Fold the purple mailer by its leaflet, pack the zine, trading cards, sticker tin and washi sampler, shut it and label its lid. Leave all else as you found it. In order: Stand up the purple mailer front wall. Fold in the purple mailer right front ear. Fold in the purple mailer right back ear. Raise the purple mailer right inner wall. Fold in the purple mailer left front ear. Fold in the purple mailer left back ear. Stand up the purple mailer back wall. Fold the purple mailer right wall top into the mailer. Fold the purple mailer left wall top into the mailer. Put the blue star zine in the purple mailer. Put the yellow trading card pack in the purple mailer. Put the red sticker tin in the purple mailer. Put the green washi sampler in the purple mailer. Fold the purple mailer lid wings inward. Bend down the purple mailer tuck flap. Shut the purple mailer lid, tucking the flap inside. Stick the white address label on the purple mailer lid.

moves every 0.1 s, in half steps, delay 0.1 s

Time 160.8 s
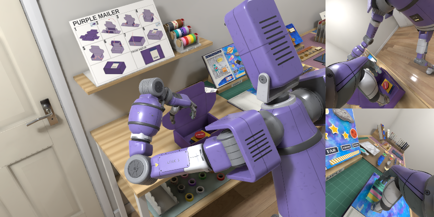C534 R614719610501600501580498560066t514509625i523592627m506588625r490543556e625674525 L498673482498598518405504468067t515494625i524412625m506412625r490460566e461670412

hold
hold
hold
hold
R475494473500478500500
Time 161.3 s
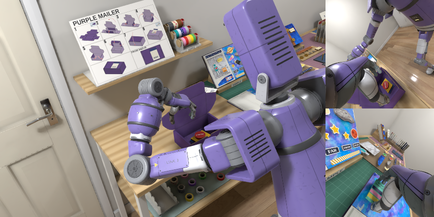C534 R613719610501600501580498560066t515509625i523592627m506588625r490543556e624674525 L498673482498598518405504468067t515494625i524412625m506413625r490460566e460670413

R451486442500454500500
R438482419500440500500
R437482415498440501500
R432482409497438499500e566506472
R432482404498436501500
